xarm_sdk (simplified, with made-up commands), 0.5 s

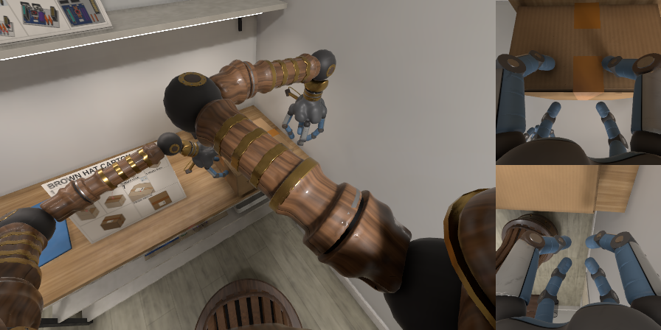R 646 -330 304, 0 0 -100, -34 -94 0, 42, tips 0 -30 179, 30 0 179, 0 31 179, -31 0 179. L 698 -20 170, 26 -66 -70, 48 72 -51, 110, tips 0 65 179, 65 0 179, 0 -65 178, -65 0 178. Base. Camera 112 -12 846, 61 -12 -78, -18 -98 0
right.set_servo_cartesian([645.6, -330.1, 304.2, -179.9, -0.1, -20.0])
right.set_gripper_position(182)
right.move_thumb(0.0, -30.4, 179.0)
right.move_index(30.4, 0.1, 178.8)
right.move_middle(0.3, 31.0, 178.8)
right.move_ring(-31.0, -0.2, 178.7)
left.set_servo_cartesian([698.3, -19.9, 170.2, -144.2, 30.0, 166.4])
left.set_gripper_position(479)
left.move_thumb(0.0, 65.1, 179.3)
left.move_index(64.9, 0.2, 178.6)
left.move_middle(-0.2, -64.6, 178.3)
left.move_ring(-64.6, 0.2, 178.4)
base.move(0.0, 0.0, 0.0)

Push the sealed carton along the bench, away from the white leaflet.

right.set_servo_cartesian([645.7, -330.0, 304.5, -179.9, -0.1, -20.0])
right.move_thumb(0.0, -30.5, 179.0)
right.move_index(30.4, 0.1, 179.2)
right.move_middle(0.3, 31.1, 179.1)
right.move_ring(-31.0, -0.2, 179.0)
left.set_servo_cartesian([721.8, -79.8, 170.4, -144.0, 30.3, 166.6])
left.move_thumb(0.0, 64.8, 179.5)
left.move_middle(-0.2, -64.9, 178.2)
left.move_ring(-64.9, 0.2, 178.3)
base.move(0.0, 0.1, 0.0)
